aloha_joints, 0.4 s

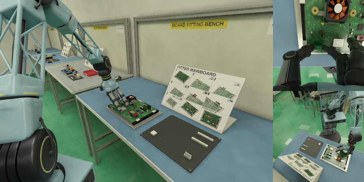R joints -29 30 -24 112 5 34 127, 690 58 54, 13 -15 -98, -54 -84 5, 20, tips 0 -24 175, 30 97 176, 0 20 177, -30 100 175. Torso joints 446. Base. Camera -105 -378 527, 86 30 -41, 31 -95 -5
[-0.504, 0.523, -0.425, 1.955, 0.079, 0.594, 2.221, 0.13, 0.000, -0.024, 0.175, 0.030, 0.097, 0.176, 0.000, 0.020, 0.177, -0.030, 0.100, 0.175, 0.446, 0.000, 0.000, 0.000]

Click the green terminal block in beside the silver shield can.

[-0.500, 0.538, -0.420, 1.960, 0.086, 0.576, 2.218, 0.03, 0.000, -0.003, 0.167, 0.030, 0.097, 0.176, 0.000, -0.009, 0.164, -0.030, 0.100, 0.175, 0.446, 0.000, 0.000, 0.000]
